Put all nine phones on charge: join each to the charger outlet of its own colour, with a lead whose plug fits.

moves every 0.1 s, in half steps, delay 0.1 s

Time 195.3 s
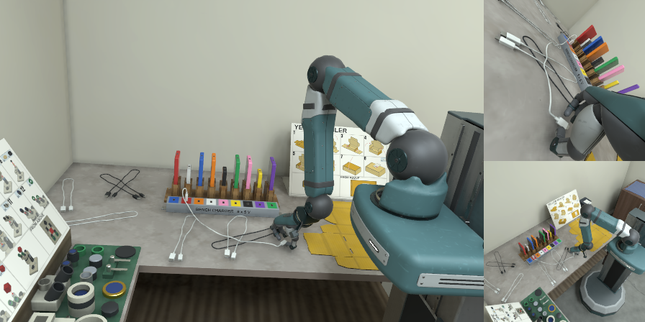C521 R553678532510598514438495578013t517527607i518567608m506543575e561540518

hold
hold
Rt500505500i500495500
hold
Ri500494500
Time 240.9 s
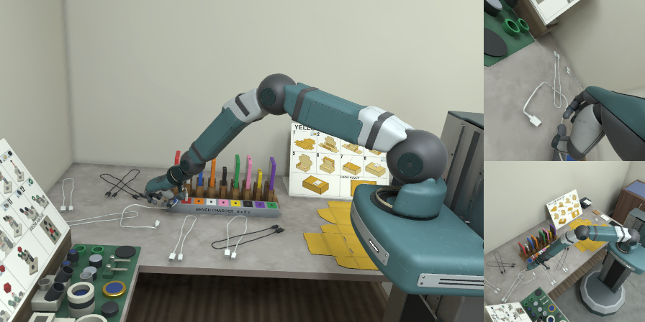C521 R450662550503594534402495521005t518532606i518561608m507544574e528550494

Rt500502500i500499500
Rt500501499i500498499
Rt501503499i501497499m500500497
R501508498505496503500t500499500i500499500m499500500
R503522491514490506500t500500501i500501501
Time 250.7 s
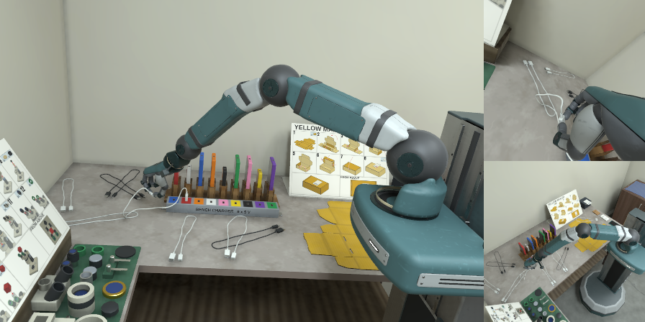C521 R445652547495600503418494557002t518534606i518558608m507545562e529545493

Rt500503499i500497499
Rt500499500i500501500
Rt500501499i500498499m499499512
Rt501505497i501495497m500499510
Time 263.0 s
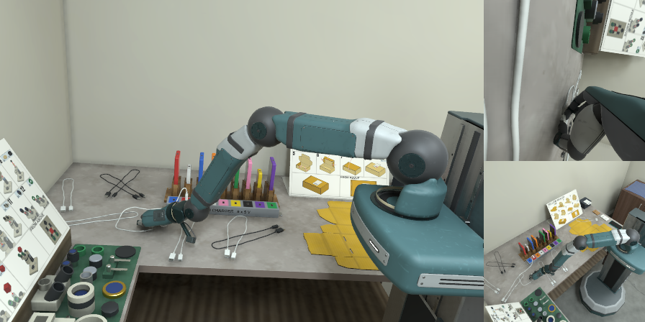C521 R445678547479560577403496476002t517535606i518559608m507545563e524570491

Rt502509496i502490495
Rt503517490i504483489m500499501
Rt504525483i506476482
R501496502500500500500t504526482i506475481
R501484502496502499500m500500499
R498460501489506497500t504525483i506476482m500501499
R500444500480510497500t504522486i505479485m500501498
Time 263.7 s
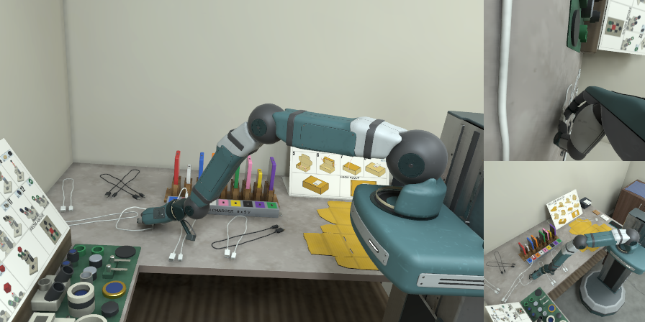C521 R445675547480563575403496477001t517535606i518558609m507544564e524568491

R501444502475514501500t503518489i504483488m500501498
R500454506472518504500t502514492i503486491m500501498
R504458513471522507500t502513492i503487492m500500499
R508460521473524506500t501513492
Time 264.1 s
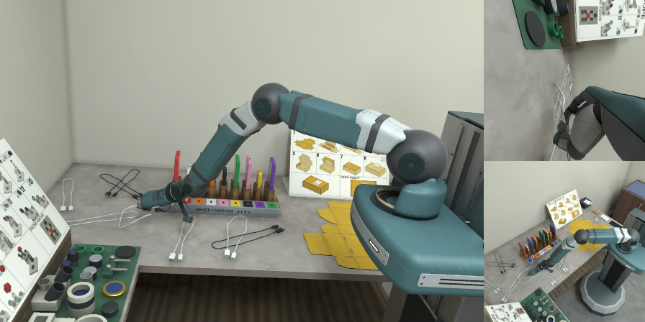C521 R445664548487576564401491490002t518535607i518558609m507546561e525556491

R513460530475524507500
R516460533475524507500
R518462534474526505500m500500501
R518462534475526507500
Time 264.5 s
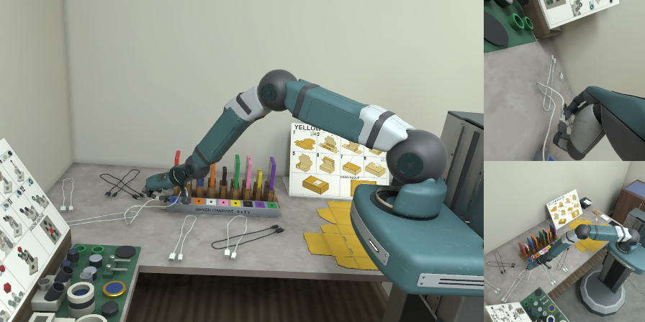C521 R448656553493587549402486511002t518535606i518558609m507545561e528548493

R518462534477526507500
R521462536477526507500
R521460536477528507500
R521462536477528507500
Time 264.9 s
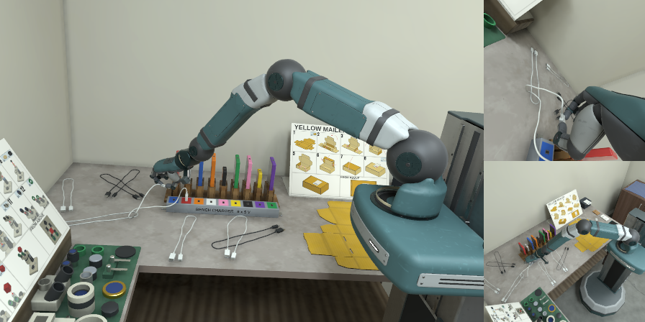C521 R453648560496594534407484533002t518535606i518558609m507545562e532542496

R520462534479528508500
R522464533479528508500
R522464533479528506500
R522464533479528506500
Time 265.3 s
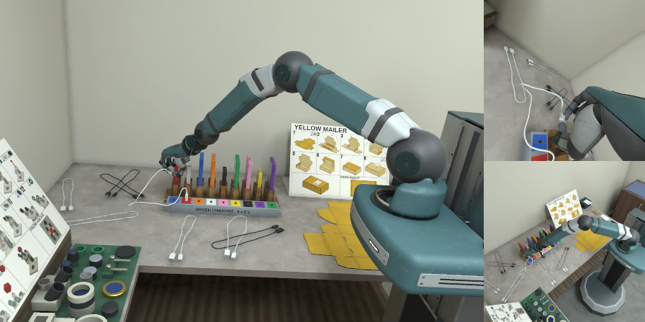C521 R457640567496598518417486554002t518535606i518558609m507545562e536537499

R522462533479528508500
R524464532479528508500
R524468532482530509500
R518472534483530511500
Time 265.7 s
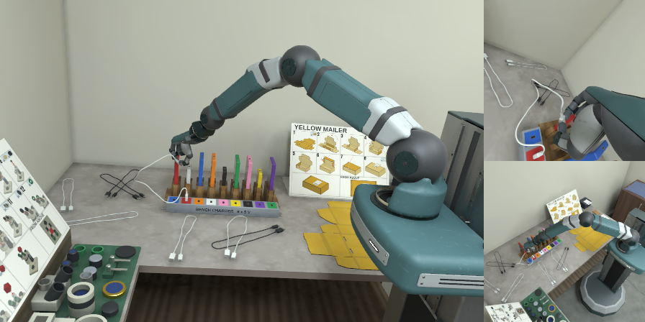C521 R462632573492600504432492573002t518535606i518558609m507545562e540534501

R515482535485530513500
R510492535487528514500
R506498536489528518500
R504500536489530520500
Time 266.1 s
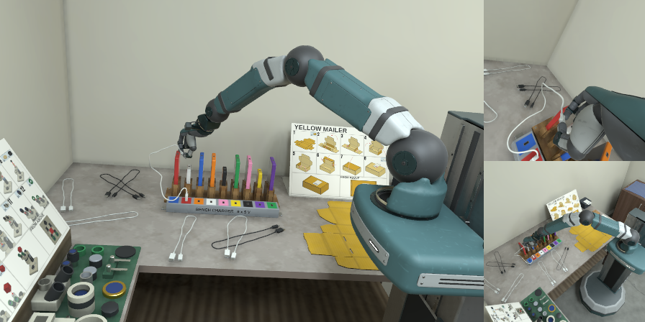C521 R464629580481598496451494587002t518535606i518558609m507545562e543534503

R506500536489528520500
R506502536491528519500
R506500536491528519500
R506502536489528520500
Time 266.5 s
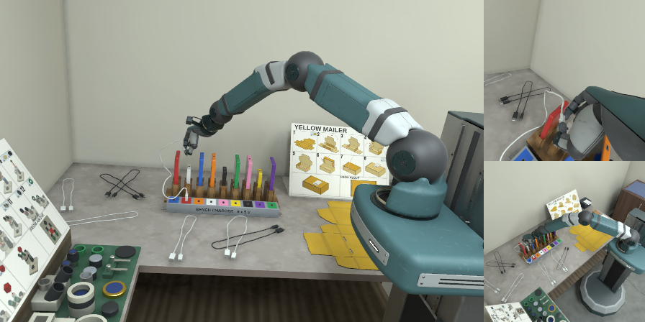C521 R465629588465593494472496596002t518535606i518558609m507545562e544537506

R506500536490528522500
R508502535490528522500t501514492i503486491
R508502535490528522500t501513493i503487492
R508500533492524521500
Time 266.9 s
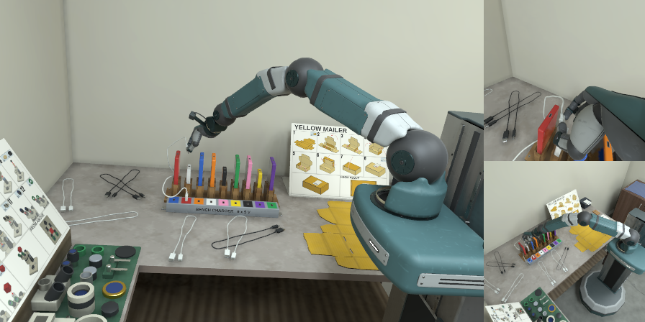C521 R466629596449586495493501600002t518535606i518558609m507545562e545541509

R504500522495514512500
R502500508
hold
hold
R473500500501500504500
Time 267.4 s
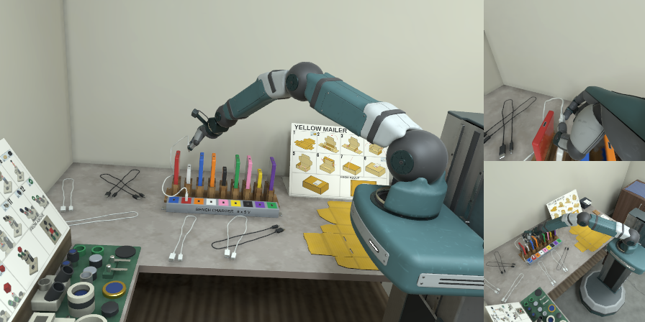C521 R466629599443582497501504600002t518535607i518558609m507545562e546544511

R448502499502498506500
R447504497501496504500
R463502496
R483504499
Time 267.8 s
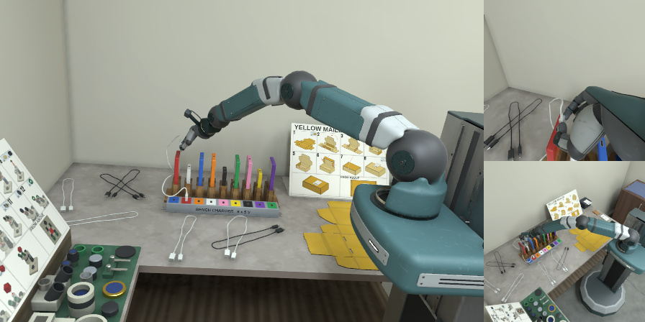C521 R458629599440580497500504600002t518535607i518558609m507545562e543551510

R494508500501500502500
R498514499
R500512500
R500508500
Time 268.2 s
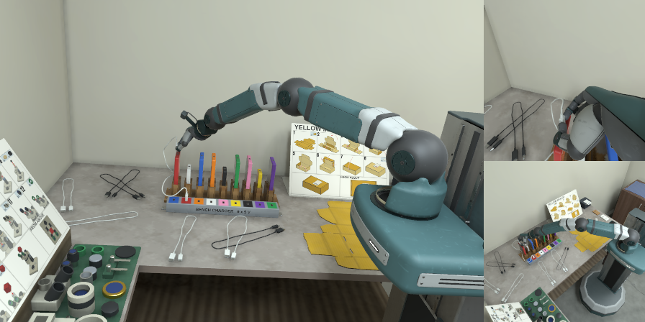C521 R455631599440580497499504600002t518535607i518558609m507545562e542555510

hold
hold
hold
R500502500
R500506500
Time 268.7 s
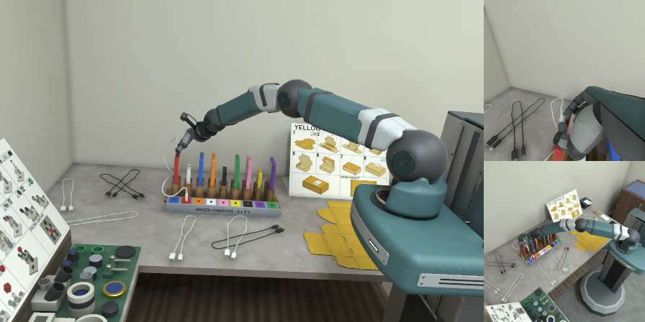C521 R455632599440580497499504600002t518535607i518558609m507545562e542555510

hold
Rt501516491i503484490
Rt502518489i504482488
Rt502521487i504480486
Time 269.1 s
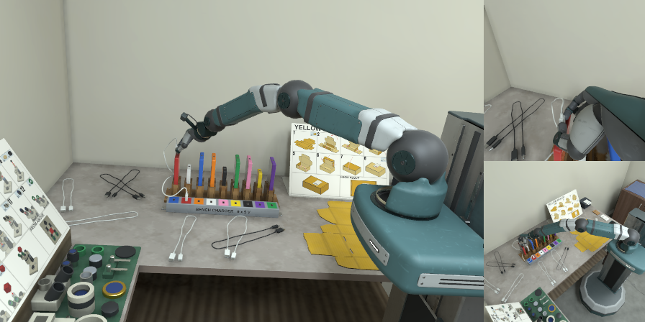C521 R455632599440580497499504600002t518535606i519558609m507545562e542556510

Rt502523484i504478483
Rt503525482i506476481
Rt503526481i505475480
R502506499
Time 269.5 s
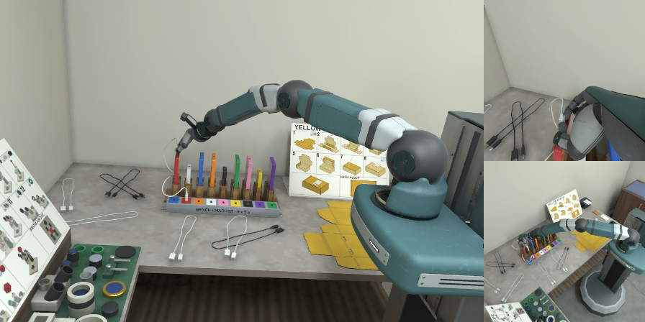C521 R455632599440580497499504600002t518535606i519558609m507545562e542556510

R506504498i506475480
R506504498
R506506500
R506506500498502501500
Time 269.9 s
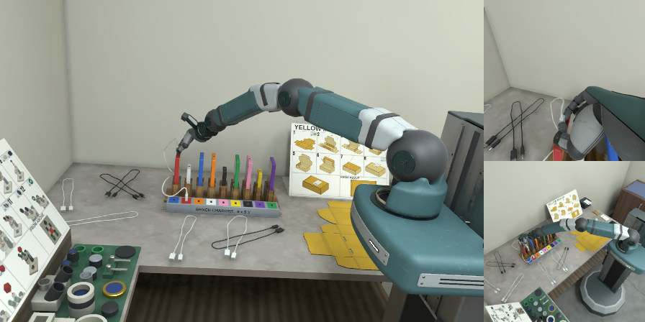C521 R456632599440580497500503600001t518535606i518558609m507545562e542555510

R506506500
R506506500
R506506500
R506506500502500499500
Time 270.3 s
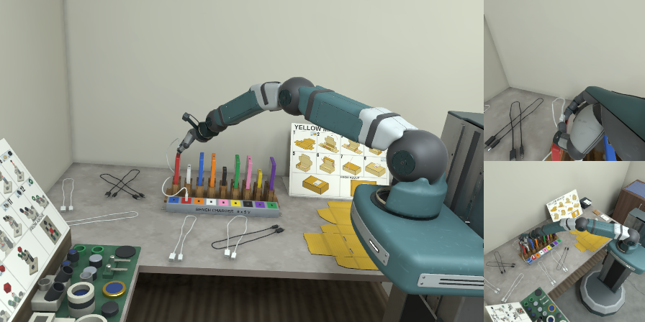C521 R457632599439579497501504600001t518535607i518558609m507545562e543554510

R502506501504498499500
R502506501506498500500
R502506501508496500500
R501504502508496500500
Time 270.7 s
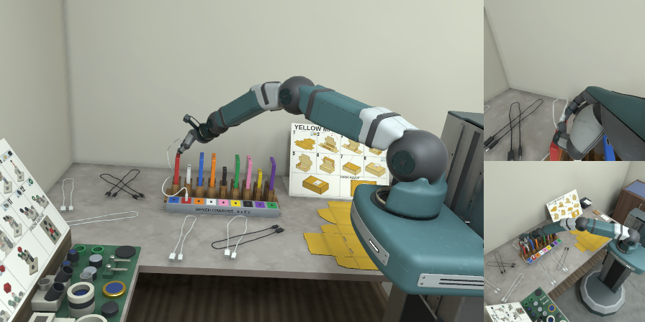C521 R458633599439579499499500600001t519535607i518558609m507545562e543553511

R500504500508496500500
R501504498
R501504496
R501504496500500500500
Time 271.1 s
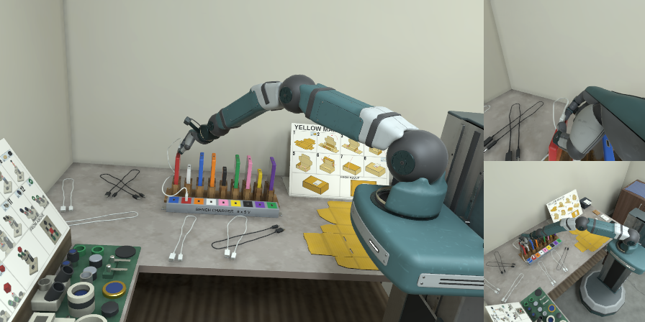C521 R458633599439579501496496600001t519535607i518558609m507545562e543552510

R501506498
hold
hold
R500504500
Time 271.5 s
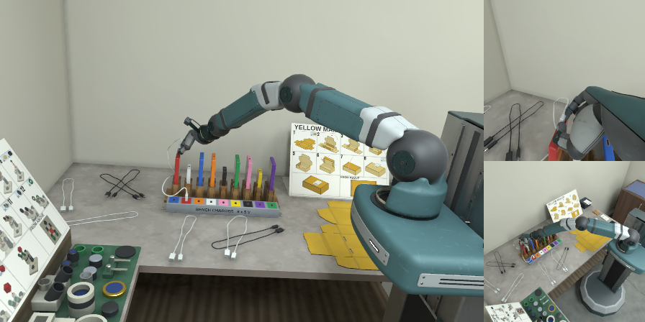C521 R458633599439579501496495600001t519535607i518558609m507545562e543552510

hold
hold
hold
R499504498501498496500
R498504499500496494500
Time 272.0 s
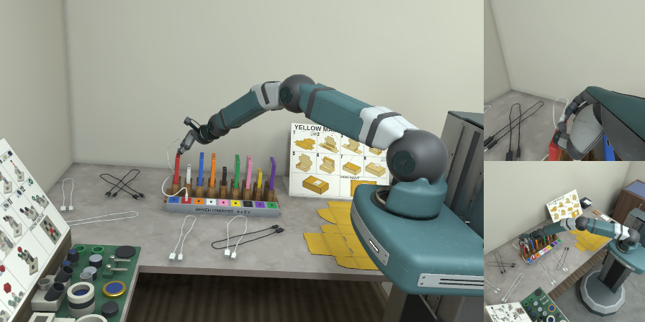C521 R458633599439579501496496600001t519535607i518558609m507545562e543552510

R496506499500494492500
R496508499501494489500
R498510499502494491500
R498512499500496494500
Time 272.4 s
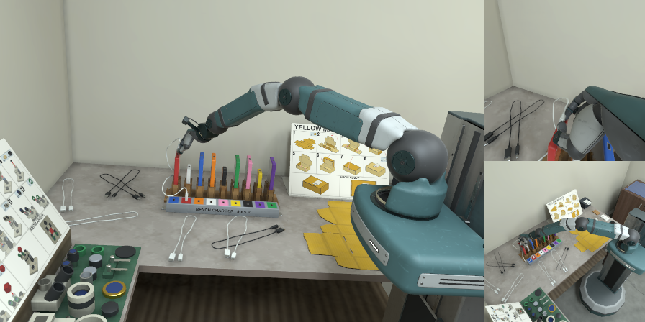C521 R457633599444583499492495600001t519535607i518558609m507545562e542554510

R499514498498500501500
R499516498498504507500
R501516498499502502500
R499518498499498496500
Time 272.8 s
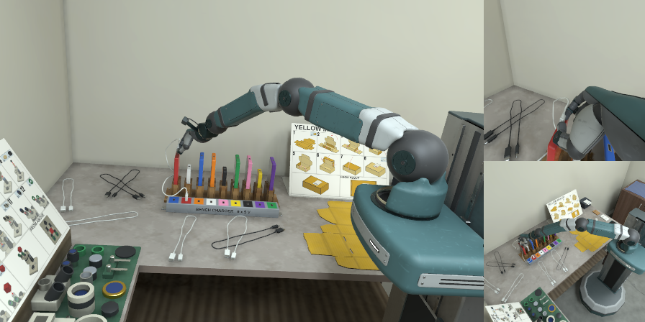C521 R457633599443582500492495600001t519535607i518558609m507545562e542554510

R499520498
hold
R499520496
hold
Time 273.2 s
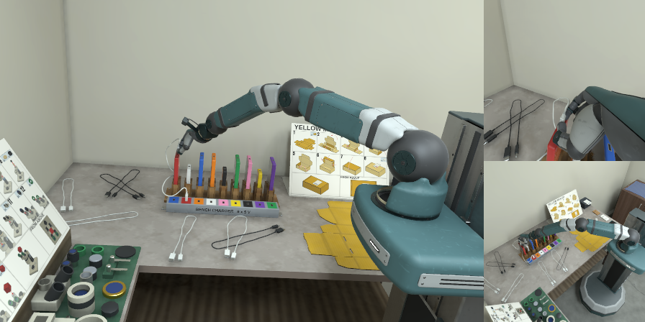C521 R457633599444583500492495599001t519535607i518558609m507545562e542555510

hold
R499520496499498496500t501526480i506474479
R499522496500496492500
R497524497i506474478
R496526495
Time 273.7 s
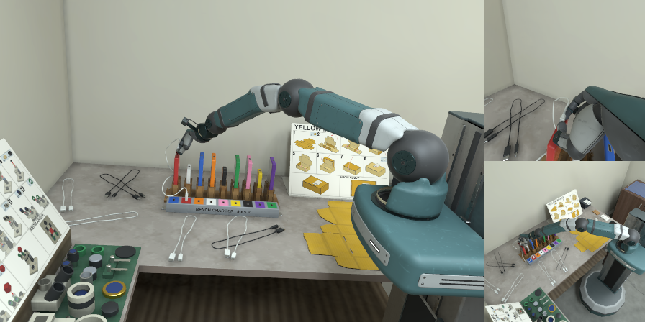C521 R457633599445584499490494599001t519535606i519559609m507545562e542555510

R498526494
R498522494
hold
hold
R499510498500500500500
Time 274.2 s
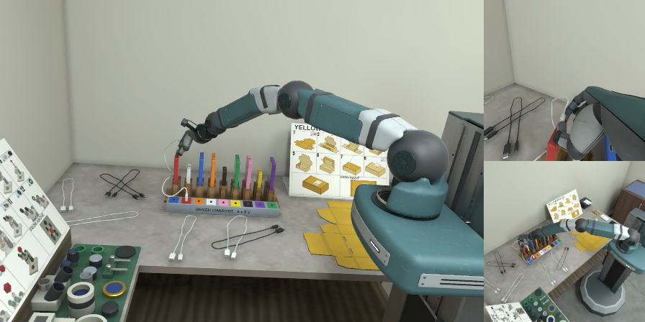C521 R457634599446584499489494599001t519535606i519559608m507545562e542556510

R502500499t500521486i504479485
R500498500t499508496i501492496
Rt500499500i500501500
Rt501496500i500503500
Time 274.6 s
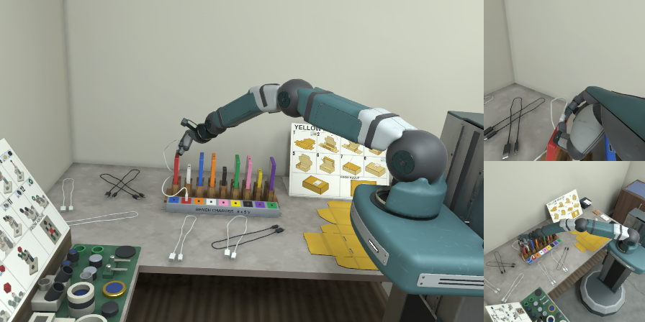C521 R457634599446584499489494599001t518535607i519558609m507545562e542555510

R500500500t501494501i500505499
Rt500490500i499510499m500499505
Rt499493500i499508499m500499506
Rt499496499i499504499m500498508
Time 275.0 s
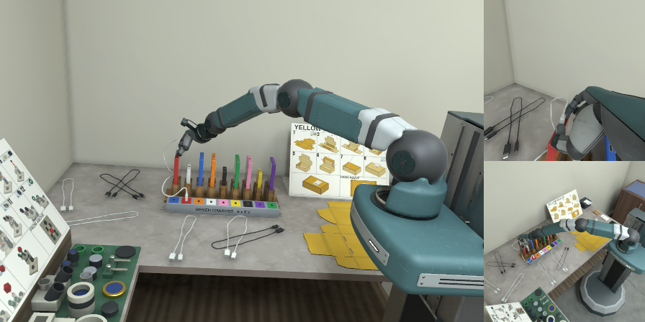C521 R456634599446584499489494599009t519530607i518564608m507545563e542555510

R504494501t499500500i499500500m499499507
R516468499501502502500
R528440496501504502500m500500504
R531428478500502500500m500500502
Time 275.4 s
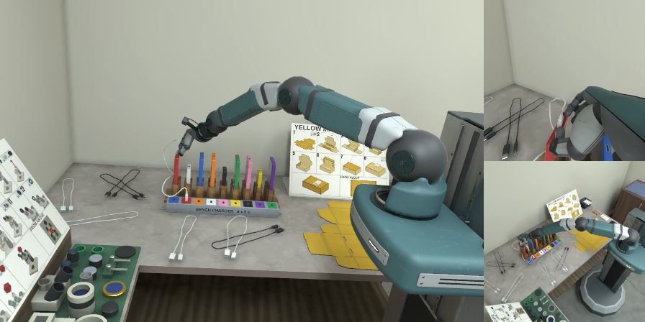C521 R458631599445584500490494599014t518526607i517568608m506543572e543551510

R528432460
R522440448499498498500
R518450442499496498500
R510470462
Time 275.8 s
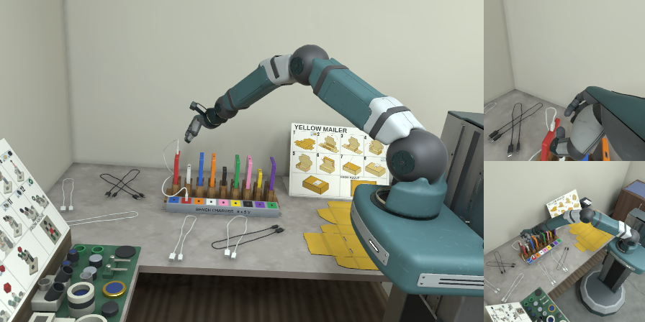C521 R464616592445584500490494599014t517526607i517568608m506543574e547531505

hold
hold
R498502499
hold
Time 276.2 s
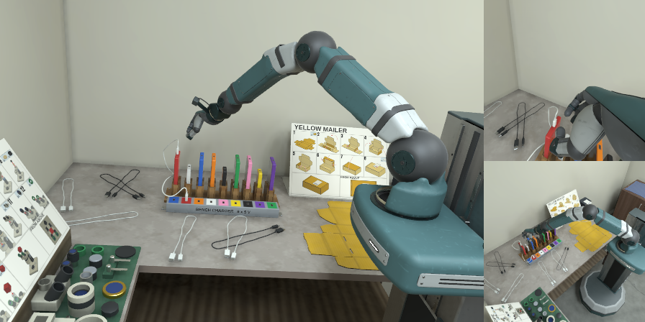C521 R465613587445584499489494599014t517526607i517568608m506543574e548525503

R505502496501498498500t500497500i500502500
R535520490507492489500
R570538482513486480500
R584544473515482475500
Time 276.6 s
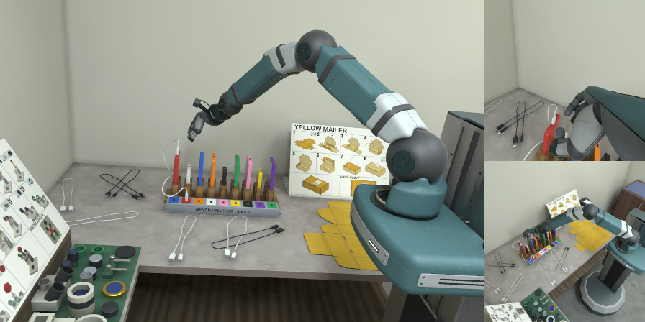C521 R469615586449586500486492599016t517525607i517569608m506543574e549524502

R585546471517480474500
R581548470515480473500
R580548468515480473500
R580548466513480473500
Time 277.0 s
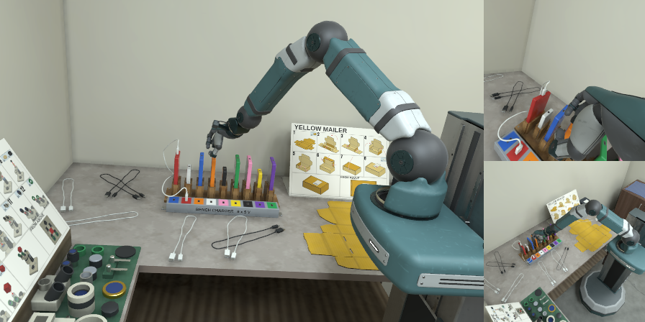C521 R488625580466594505470485594018t517524607i517570608m506543574e554518502

R577548465513480473500
R577546463513480473500
R574548460513480473500
R573548458513478473500
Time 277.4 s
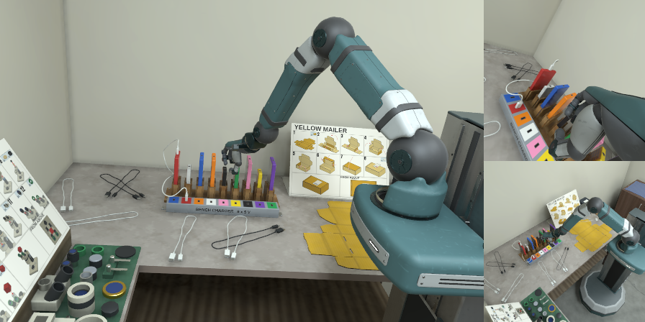C521 R505636572484598511453483586018t517524607i517570608m506543574e558516503

R572548456511478474500
R570548454511478474500
R565546458510480476500
R541528475506488486500
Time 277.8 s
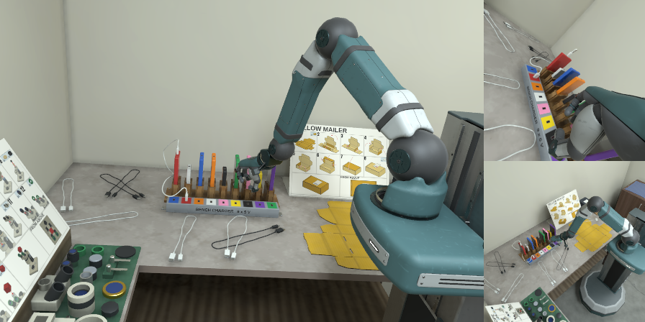C521 R522646562501598519436486575018t517524607i517570608m506543574e560517505

hold
hold
R500500500
B499500500
